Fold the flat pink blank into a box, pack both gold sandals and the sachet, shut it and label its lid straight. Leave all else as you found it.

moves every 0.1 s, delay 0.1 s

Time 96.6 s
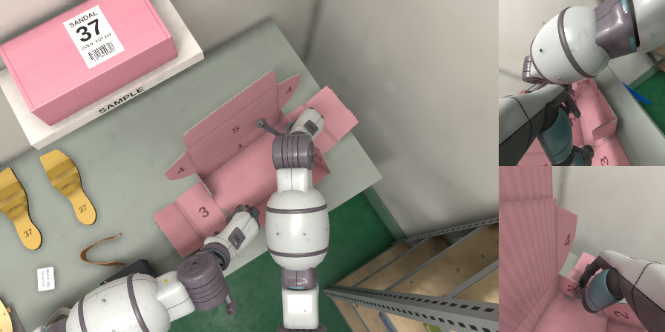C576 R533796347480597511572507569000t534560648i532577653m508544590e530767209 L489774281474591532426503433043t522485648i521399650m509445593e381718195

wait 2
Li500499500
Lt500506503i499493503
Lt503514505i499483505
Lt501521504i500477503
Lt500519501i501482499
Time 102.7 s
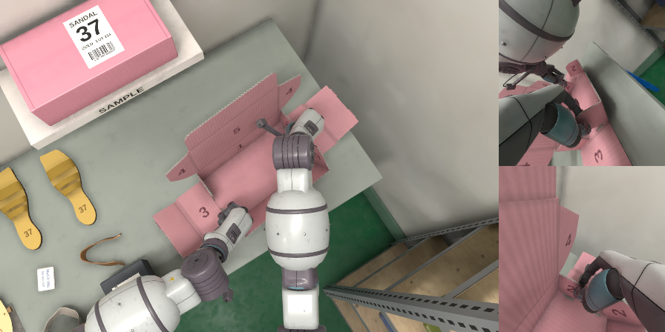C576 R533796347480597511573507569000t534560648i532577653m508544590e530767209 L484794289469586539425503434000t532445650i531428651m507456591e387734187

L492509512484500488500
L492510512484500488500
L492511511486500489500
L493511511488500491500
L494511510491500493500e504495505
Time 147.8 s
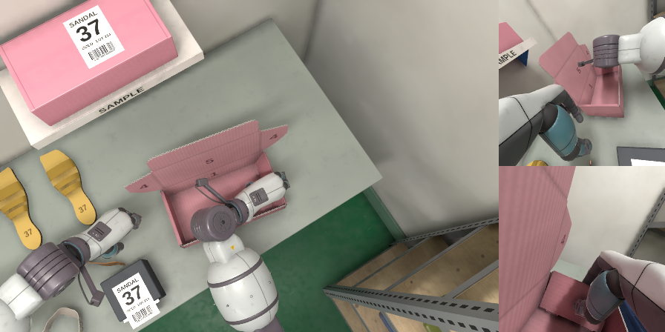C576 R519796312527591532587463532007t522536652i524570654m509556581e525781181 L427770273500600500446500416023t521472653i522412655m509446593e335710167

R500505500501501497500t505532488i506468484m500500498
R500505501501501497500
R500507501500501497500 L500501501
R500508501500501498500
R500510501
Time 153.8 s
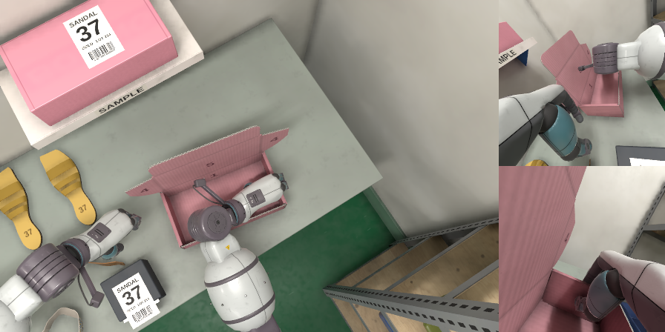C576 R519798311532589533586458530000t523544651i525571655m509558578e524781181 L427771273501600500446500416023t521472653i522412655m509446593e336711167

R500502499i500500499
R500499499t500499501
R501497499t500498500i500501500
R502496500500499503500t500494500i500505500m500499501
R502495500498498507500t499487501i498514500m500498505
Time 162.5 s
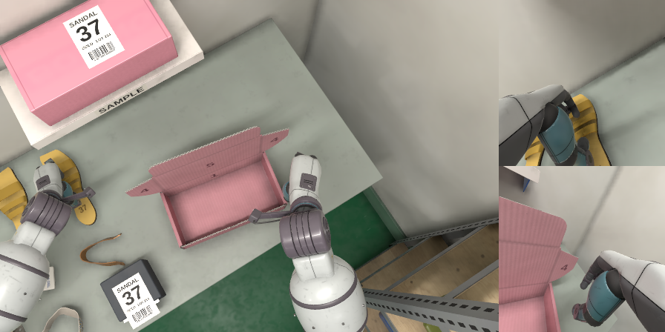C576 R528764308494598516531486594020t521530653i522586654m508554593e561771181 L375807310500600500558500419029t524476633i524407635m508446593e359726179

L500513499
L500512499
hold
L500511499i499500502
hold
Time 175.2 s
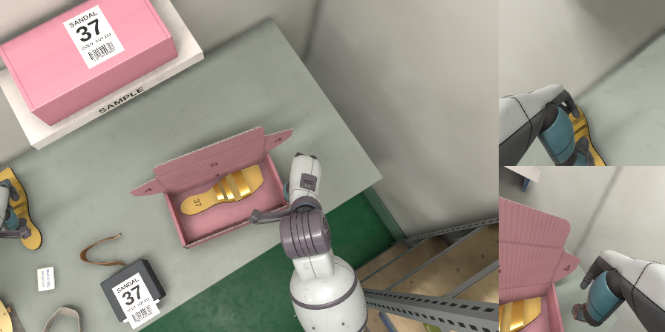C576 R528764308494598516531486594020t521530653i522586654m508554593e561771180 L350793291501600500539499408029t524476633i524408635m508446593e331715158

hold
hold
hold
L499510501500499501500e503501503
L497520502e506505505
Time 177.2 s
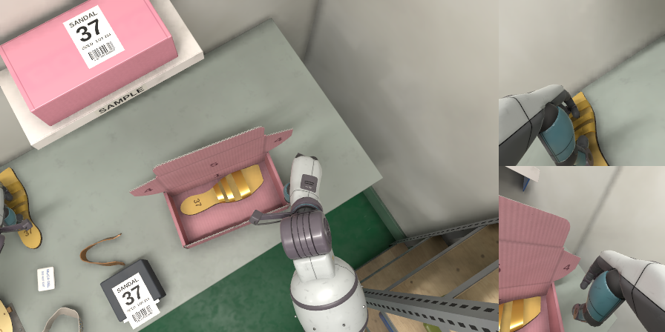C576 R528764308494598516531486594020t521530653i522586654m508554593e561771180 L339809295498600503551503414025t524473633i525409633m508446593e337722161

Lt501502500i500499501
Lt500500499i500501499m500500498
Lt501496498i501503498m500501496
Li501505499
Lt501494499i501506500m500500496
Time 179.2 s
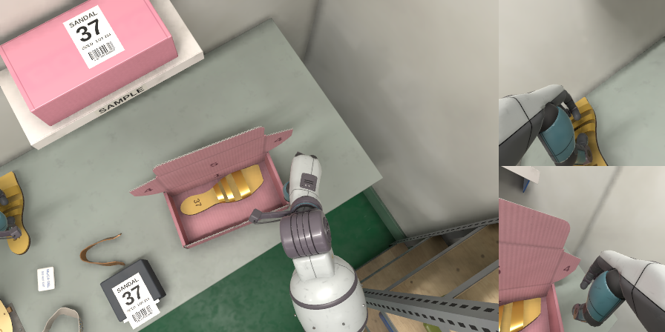C576 R528764308494598517531486594020t521530653i522586654m508554593e561771181 L343792290499600501544501410018t524469633i525415635m508445578e328714155

L530487478500523500500e485489483
L531487478500523499500e486489485
L530487478499523498500e488488487
L530488478499523499500e489488490
L531487479499523499500
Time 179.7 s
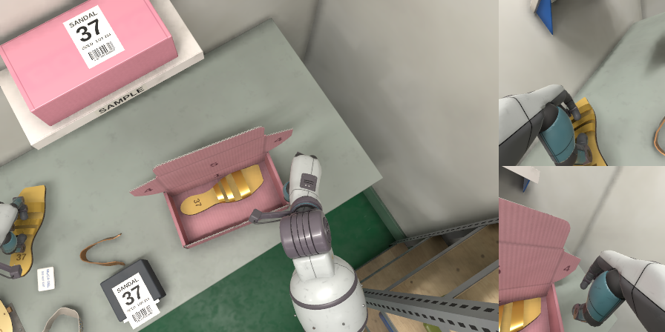C576 R528764308494598516531486594020t521530653i522586654m508554593e561771181 L360784278498600501502501400018t524469634i525415636m508445578e320708146

L531489480499523499500
L532489483499523499500
L533491487499523499500
L535492491499523499500
L535493493499523499500
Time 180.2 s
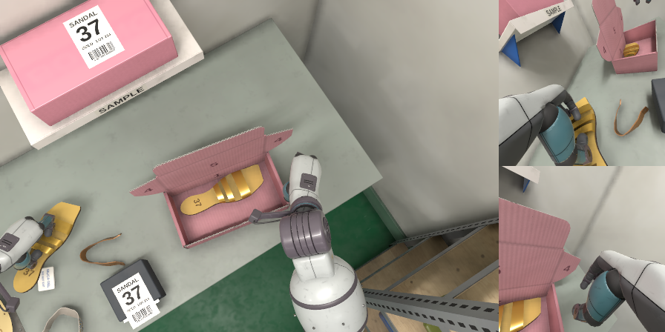C576 R528764308494598517531486594020t521530653i522586654m508554593e561771181 L376778269498600501461500408018t524469634i525415635m508445578e317703144

L536495494499523499500e507496515
L536495494499523499500
L536494494499523499500
L536494494499523499500
L535494495500523499500
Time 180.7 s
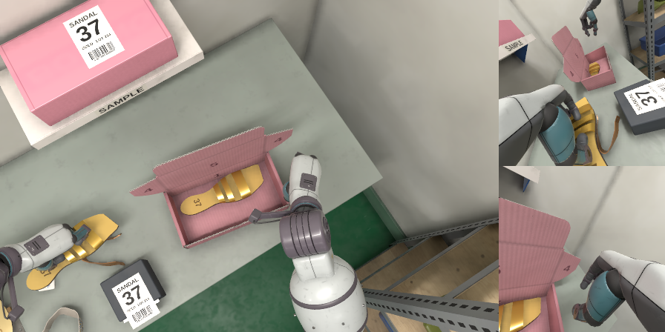C576 R528764308494598516531486594020t521530653i522586654m508554593e561771181 L395775265499600500427499431018t524469634i525415635m508445578e321702152

L535494495500523499500
L533494495499521500500e515501521
L521496496499513500500e510499515
L508498499e504499506
Le501501500
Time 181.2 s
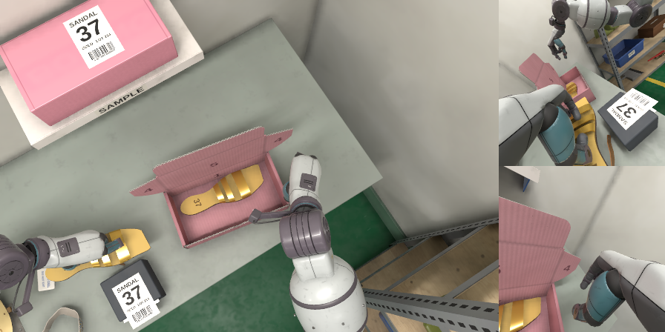C576 R528764308494598516531486594020t521530653i522586654m508554593e561771181 L411772263499600501408499462018t524469634i525415636m508445578e327703162

hold
L502500501500500499500
L520501507
L538501514500500498500e519504522
L549501519501500498500e525504528
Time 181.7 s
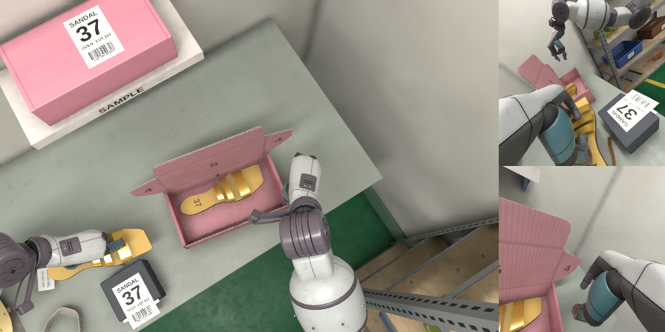C576 R528764308494598516531486594020t521530653i522586654m508554593e561771181 L414772264500600500407500462018t524469634i525415636m508445578e329704163

L549501520501500498500e527505527
L548501518501500498500e529506526
L547500518502500497500e529506524
L547500518502500497500e530506523
L547501518502500497500e532506523
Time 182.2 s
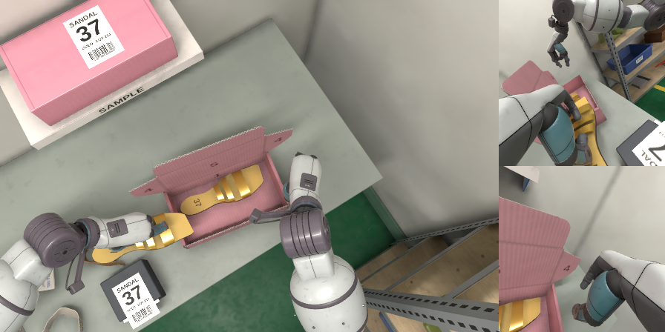C576 R528764308494598516531486594020t521530653i522586654m508554593e561771181 L439773274504600501407504462018t524469634i525415636m508445578e344707178

L548501518
L548501518502500498500
L548501518502500497500
L547501518e537505520
L547501518501499497500e538502519
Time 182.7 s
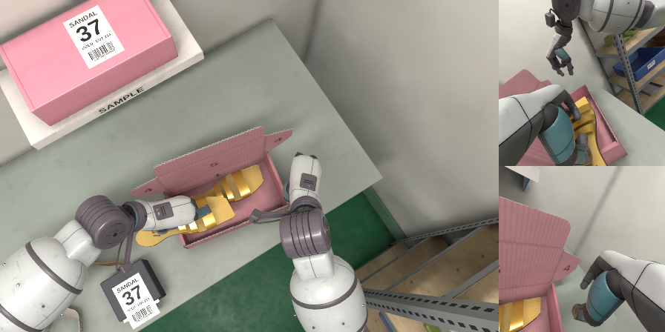C576 R528764308494598516531486594020t521530653i522586654m508554593e561770181 L464774284508600503408509463019t524469634i525415636m508445578e362710190

L545502517502499497500e538503516
L537509513502500498500t501493499i502509496e534508510
L528517510502500498500e528513505
L516527505502500497500t501495499i501506497m500500501e519519499
L508533502502500497500t500496499i500505498m500500503e513522495
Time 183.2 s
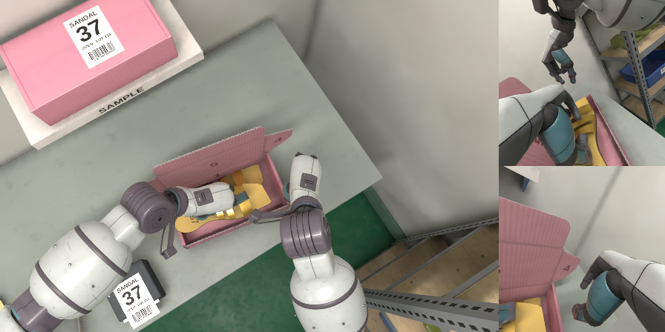C576 R528764308494598516531486594020t521530653i522586654m508554593e561770180 L485777292512599505408513463019t524469634i526416636m508445578e382713198

L502536501502500497500m500501504e511523492
L502536499
L502532500m500500503
L503528499
L502525500499499502500
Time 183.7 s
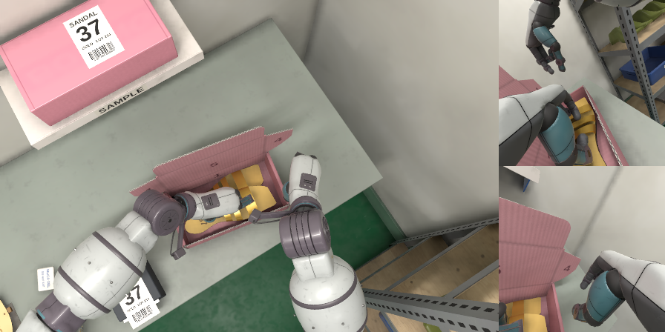C576 R528764308494598516531486594020t521530653i522586654m508554593e561770181 L488795293516598507409518463019t524469634i525415636m508445583e389724194

L501521500498500505500
L501518501497500508500
L501516501497500509500
L501511500498500507500
Lt501492498
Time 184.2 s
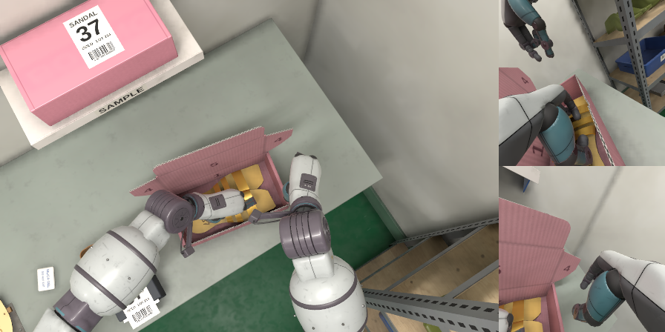C576 R528764308494598517531486594020t521530653i522586654m508554593e561770181 L489805293508600503408508462020t524471635i526416633m508445584e397725196

Lt501491497i501505501m500500499
hold
Lt500493497i500504500m500500498
L499507500t500498499i500502500m501500500
Lt500501500i500500501m500500501
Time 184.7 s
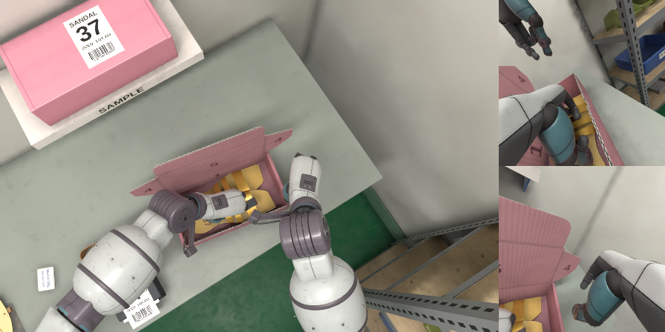C576 R528764308494598516531486594020t521530653i522586654m508554593e561771180 L489806293506600503408507462021t524472635i526417632m508445583e398725197

Li500499501
Lt500501500
Lt500502500i500498501
Lt500504501i499496501
Lt499509503i498491506m500500503
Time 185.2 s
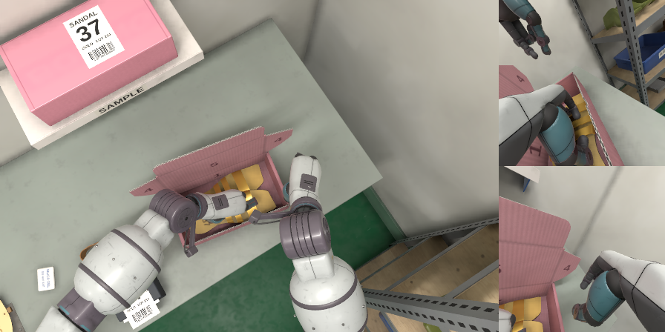C576 R528764308494598516531486594020t521530653i522586654m508554593e561771180 L489806293505600502408505462022t524473634i526415632m509445584e398725197

Lt499509504i497488508m500501506
Li497486509m500501506
Lt498506503i497486507m500500505
Lt498504502i497487505m500500503
Li498487503
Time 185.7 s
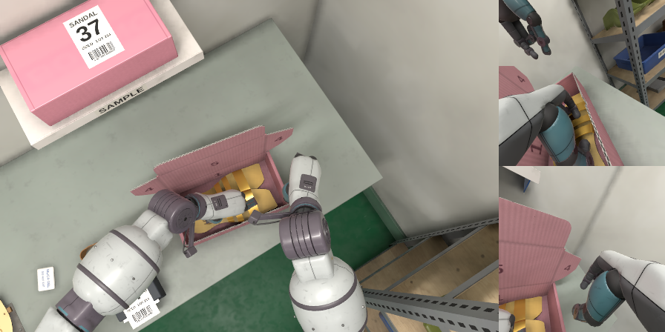C576 R528764308494598517531486594020t521530653i522586654m508554593e561770180 L488806293505600503407506462031t523479637i524409639m508446591e398724197

Lm500500501
Lt499503501i497487502
Lt501503501i498487502
hold
L501505501t502499497i499493501
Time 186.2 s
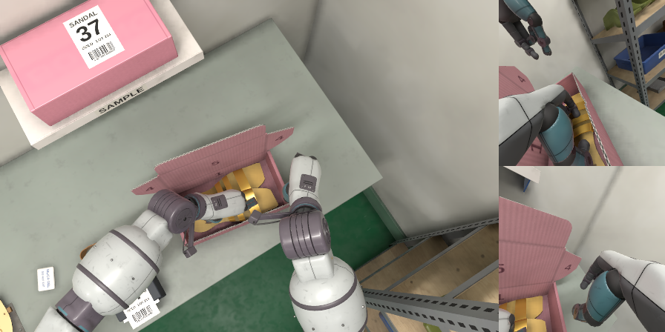C576 R528764308494598516531486594020t521530653i522586654m508554593e561771180 L488806293505600503408506462032t522479637i523406640m508446592e398724197

L501496501t501498499i500501500e497492504
L500483502t501494499i501506499m500500497
L497467503499499502500t500492500i501510498m500501496
L493457502499499502500m500500496
L488454501499499503500t500504499i500496498m500500503
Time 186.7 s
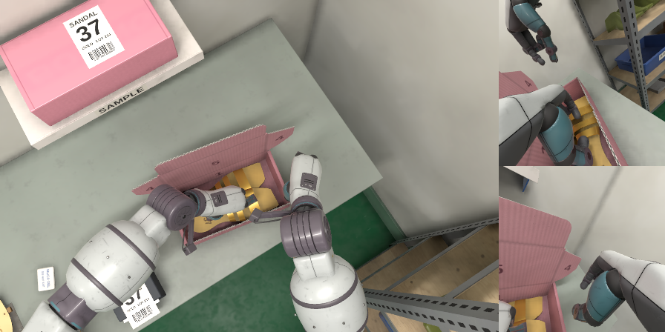C576 R528764308494598516531486594020t521530653i522586654m508554593e561771181 L488799294504600502408504462025t524473635i524410639m508446590e394720199

L482457500498498503500t500505501i499495500e477471506
L473466496498494502500t500502500i500499499m500500501e465473500
L462478490498489501500t500502500i500499500m500499501
L452488484499485500500t501498497i501503497m500500499
L447491482500484500500t500502498i500499498m500500502
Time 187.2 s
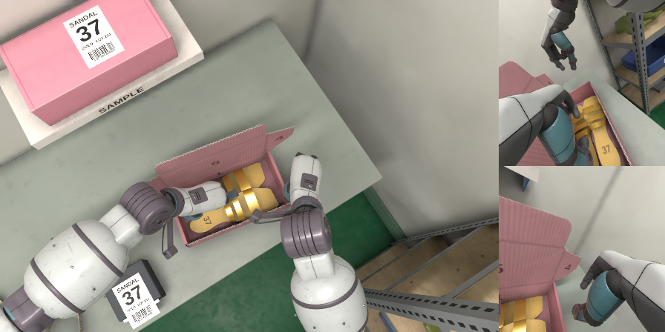C576 R528764308493598516531486594020t521530653i522586654m508554593e561771180 L476779292499600500411500454027t524475635i524409637m508446591e378706199

L452495483500485500500m500500501e452491478
L474498490t500502500e474493487
hold
L503502501499500500500
L502502501
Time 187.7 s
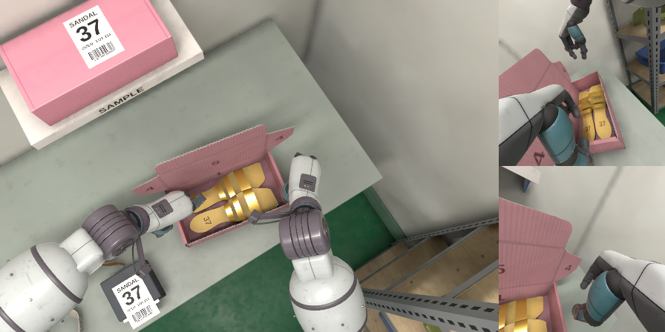C576 R528764308494598517531486594020t521530653i522586654m508554593e561770180 L458776285499600501422500437029t524476633i524408635m508446593e359703191

hold
hold
L464494488500489500500
L431491477500479499500
L422492474500480499500e438493453
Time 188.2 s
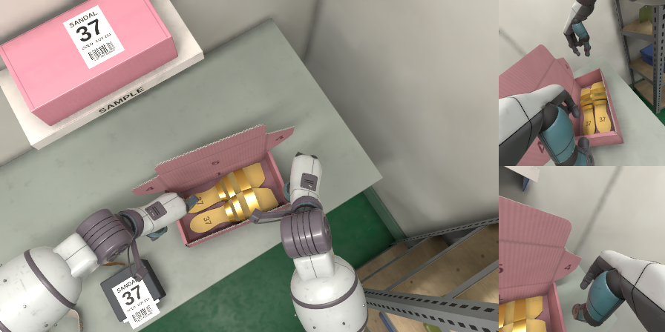C576 R529765308493598516531486594020t521530653i522586654m508554593e561771180 L450775283499600500429499429029t524476633i524408635m508446593e355702189

L436498475500488499500e454495461
L446505479499498500500e464495466
L450511481499507500500e470496468
L450515482499514500500
L448517481499517500500
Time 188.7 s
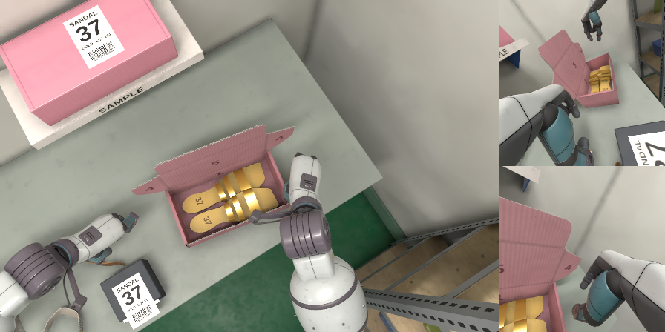C576 R528764308493598516531486594020t521530653i522586654m508554593e561771180 L419776271500600501435501424029t524476633i524408635m508446593e330699167

L447519480499519500500
L448518480500519500500
L449517481500519500500e488510476
L450518481499519500500e491509480
L450518481499519500500e494509483
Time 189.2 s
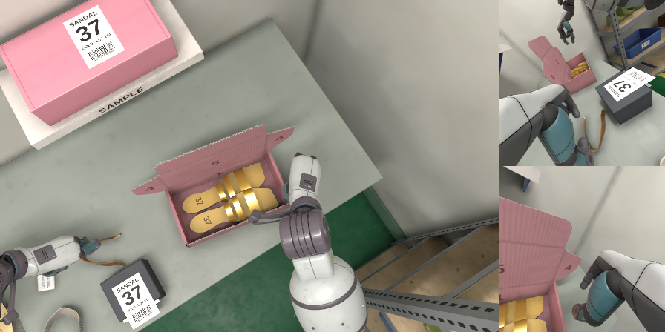C576 R528764308494598516531486594020t521530653i522586654m508554593e561771180 L391785260500600501413501450029t524476633i524408635m508446593e321703152

L449518480499519500500e496510485
L449517480499519500500e497508489
L451517481499518500500e498506493
L468512488499512500500
L487504496
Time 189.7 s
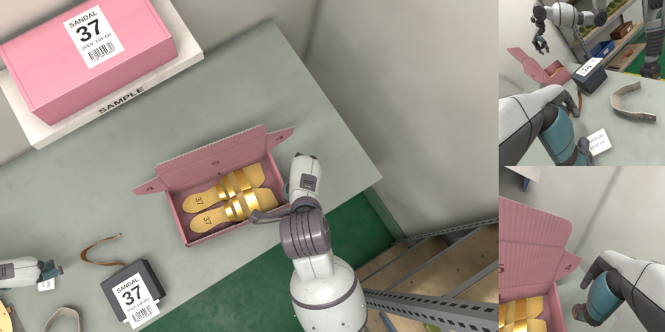C576 R528764308494598516531486594020t521530653i522586654m508554593e561771180 L368794250501600501402501478029t524476633i524408635m508446593e319708144

hold
hold
L501512500499500502500
L500523500499501502500
L500529499
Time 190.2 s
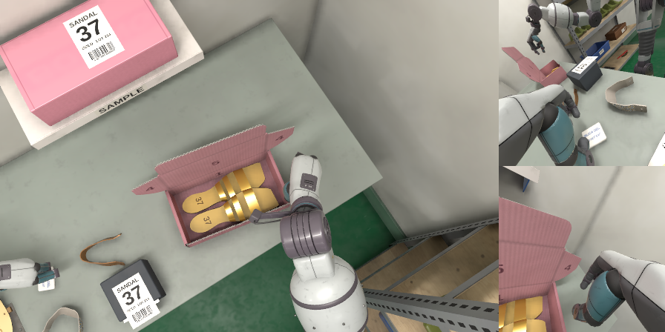C576 R528764308494598517531486594020t521530653i522586654m508554593e561771181 L365798249499600500402499483029t524476633i524408635m508446593e319708144

L499525500
L499521500
L500518500e506506504
L500514500
L500511500
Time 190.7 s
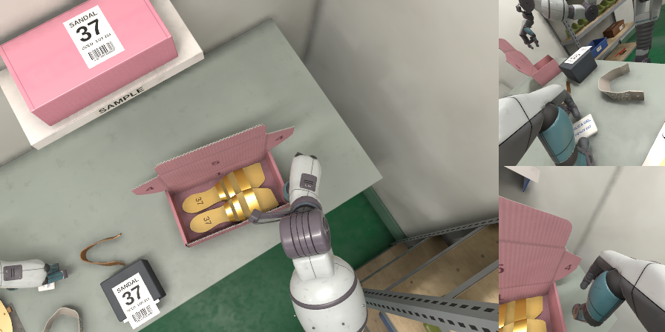C576 R528764308494598516531486594020t521530653i522586654m508554593e561771181 L364809249499600499401499483029t524476633i524408635m508446593e323715147

L500509499
hold
Li500499501
Li500499501
Lt500498500i500501501
L500502499t500495500i500505501
Lt500492500i501508501
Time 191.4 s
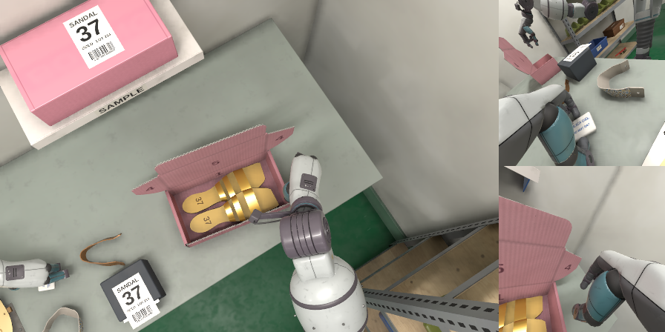C576 R528764308494598516531486594020t521530653i522586654m508554593e561770180 L364811249500600500401499483028t524476633i525409634m508446593e324716147

Lt500490500i501510501
Lt500500499i500500499
Lt500499498i500501498m500500496
hold
L499502500t500497499i500503500m500500496
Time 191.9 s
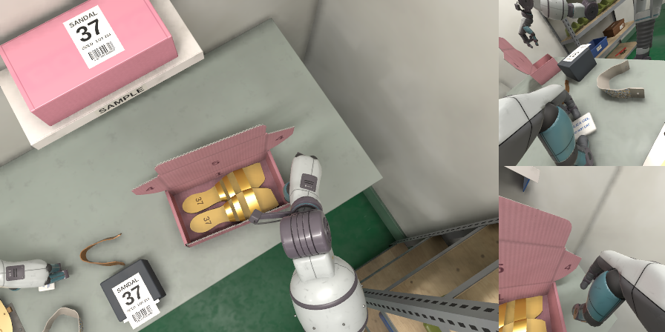C576 R528764308494598516531486594020t521530653i522586654m508554593e561771180 L365811249499600500401499483023t524472634i525412635m508446593e324716147

Lm500500496
Lm500500496
Lm500500496
Lm500500496
L499501500
